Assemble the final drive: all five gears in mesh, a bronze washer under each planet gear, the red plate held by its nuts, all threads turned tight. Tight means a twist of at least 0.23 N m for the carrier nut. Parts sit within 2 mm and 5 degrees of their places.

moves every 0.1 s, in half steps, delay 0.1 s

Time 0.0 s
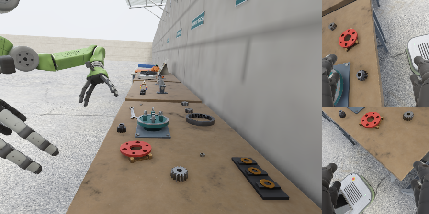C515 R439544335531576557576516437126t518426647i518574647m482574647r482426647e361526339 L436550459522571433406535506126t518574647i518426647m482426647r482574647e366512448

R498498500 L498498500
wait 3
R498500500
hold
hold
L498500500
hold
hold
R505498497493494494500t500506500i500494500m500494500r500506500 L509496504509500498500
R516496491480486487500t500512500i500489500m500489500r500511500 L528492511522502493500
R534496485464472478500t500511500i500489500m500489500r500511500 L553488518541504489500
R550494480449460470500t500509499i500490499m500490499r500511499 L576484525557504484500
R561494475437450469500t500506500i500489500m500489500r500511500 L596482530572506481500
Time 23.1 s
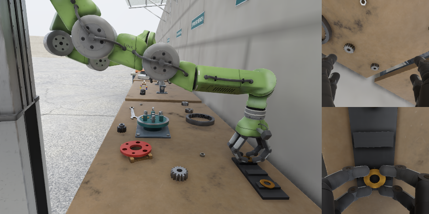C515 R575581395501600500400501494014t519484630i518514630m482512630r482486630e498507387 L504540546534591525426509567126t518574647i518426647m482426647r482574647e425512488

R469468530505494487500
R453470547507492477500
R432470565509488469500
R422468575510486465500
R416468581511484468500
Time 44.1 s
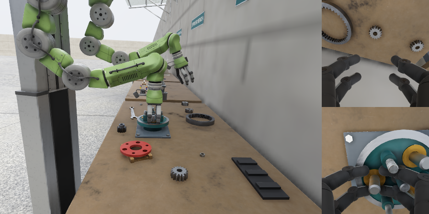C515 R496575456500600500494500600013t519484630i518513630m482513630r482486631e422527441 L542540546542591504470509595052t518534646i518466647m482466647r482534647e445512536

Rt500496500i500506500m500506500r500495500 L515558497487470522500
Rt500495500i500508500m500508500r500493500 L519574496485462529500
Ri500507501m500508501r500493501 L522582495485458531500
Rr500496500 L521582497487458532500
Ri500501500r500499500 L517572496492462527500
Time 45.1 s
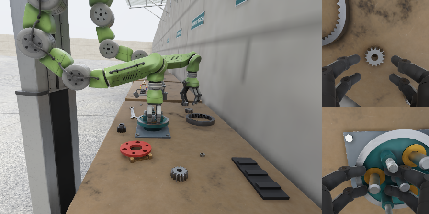C515 R496575456500600500494500600026t519479630i518521630m482522631r482479631e422526441 L550572545500600500423500563052t518534646i518466647m482466647r482534647e473509538

R497438493500500498500m500499500
R498430483499502494500 L498496500500500498500
R501432457498508481500
R504442429498514471500m500499500
R505450405500520463500 L497498497
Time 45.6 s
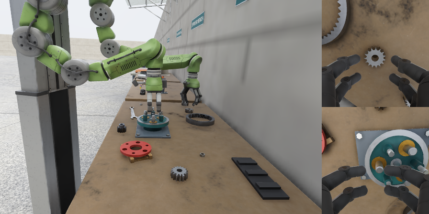C515 R497559450510599500498501600026t519479630i518521630m482522631r482479631e418523438 L550572545500600500422500563052t518534646i518466647m482466647r482534647e472509538

R506456391499522461500
R507460387497522467500
R509462387497522475500e486506489
R513466386497524485500e509496488
R514468384496524491500e528490484
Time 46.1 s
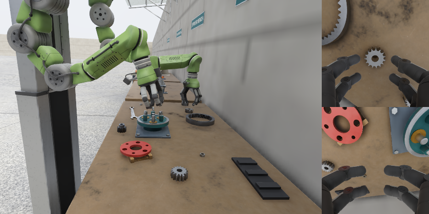C515 R500547421537593494518499598026t519479630i518521630m482521630r482479631e411526434 L549572545500600500422500563052t518534646i518466647m482466647r482534647e472509538

R514470384495524497500e538488478
R514474384496524499500e543486473
R513478390496524499500e544486469
R511484398497522497500e540488468
R507488413497518497500e533490471
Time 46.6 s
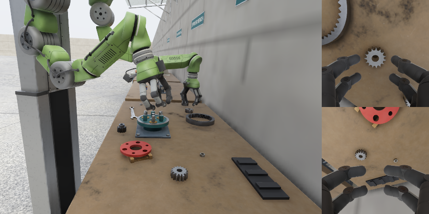C515 R504541391538591484538501592026t519479630i518521630m482521630r482479631e421523427 L550572545500600500422500563052t518534646i518466647m482466647r482534647e472509538

R506490430498514500500e529490474
R505492450498510500500e523492481
R504494466498508500500e517494487
R500496482e510498494
Re504500499
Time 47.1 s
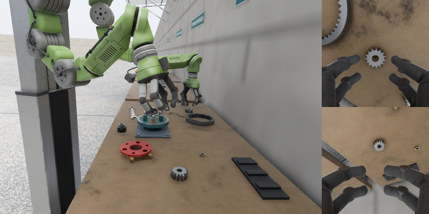C515 R506539375536591479548501588026t519479630i518521630m482521630r482479631e426521422 L550572545500600500422500563052t518534646i518466647m482466647r482534647e472509538

hold
hold
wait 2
R498500502
hold
R498498502
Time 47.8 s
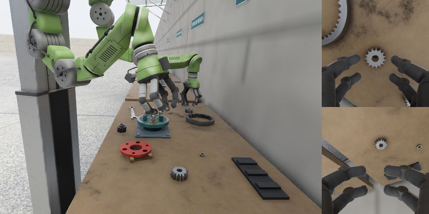C515 R506539375536591479548501588026t519479630i518521630m482521630r482479631e425521422 L549572545500600500422500563052t518534646i518466647m482466647r482534647e472509538

hold
hold
L498516500500506500500
L498532500500510500500
L498536500500510500500
L498532500t500497500i500503500m500503500r500497500
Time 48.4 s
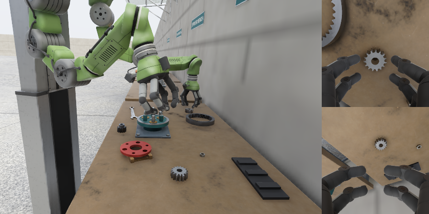C515 R506539375536591479548501588026t519479630i518521630m482521630r482479631e425521422 L550577545500600500426500567052t518534646i518466647m482466647r482534647e473510538

L498528502t500495500i500505500m500505500r500495500
L498524500
L498514500t500495500i500505500m500505500r500495500
Lt500495500i500505500m500505500r500495500
Lt500495500i500505500m500505500r500495500
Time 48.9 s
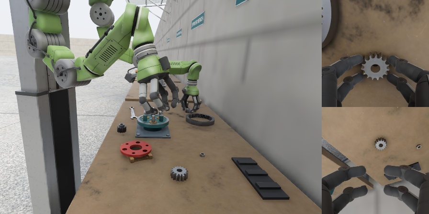C515 R506539375536591479548501588026t519479630i518521630m482521630r482479631e425521422 L550582545500600500426500567038t518527647i518473647m482473647r482527647e473512538

Lt500501500i500501500m500505500r500495500
Lt500502500i500499500m500505500r500495500
Lm500505500r500495500
Lm500505500r500495500
Lt500499500i500501500m500501500r500499500
Lt500493498i500510497m500509497r500491497
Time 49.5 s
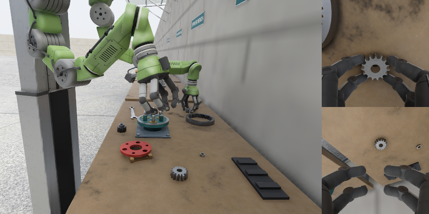C515 R506539375536591479548501588026t519479630i518521630m482521630r482479631e425521422 L550582545500600500426500567039t518528647i518473647m482478647r482522647e473512538

Lt500487496i500519494m500518493r500482493
L498496500t500486496i500521493m500521492r500480492
L498478500t500490497i500515496m500516494r500484494
L497456497498502498500
L487444485500504492500t500490497i500515495r500483494
L473444463499508485500t500489497i500517495m500517494r500482494
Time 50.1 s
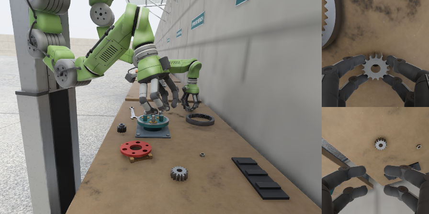C515 R506539376536591479548501588026t519479630i518521630m482521630r482479631e425521422 L550577544501600500427501568033t519525646i518476646m482480646r482520646e470512537

L455450435497514475500t500487496i500519494m500519493r500480492
L442454413496518464500t499485495i500522492m500521491r500477491
L434460401496522462500r500478491
Re502502498 L433462397497522467500e387526483
L435468397497522475500e406516489
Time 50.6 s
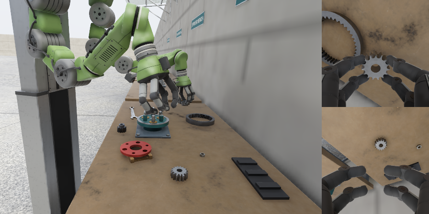C515 R506539375536591479548501588026t519479630i518521630m482521630r482479631e426521422 L535564521531595495443523579032t519524646i518476646m482481646r482520646e441521531

L439472398496522481500e425510495
L439474400496522489500e447504498
L437476398497524497500e466498498
Re500500500 L437480396499524504500e487492493
L437486396504522511500
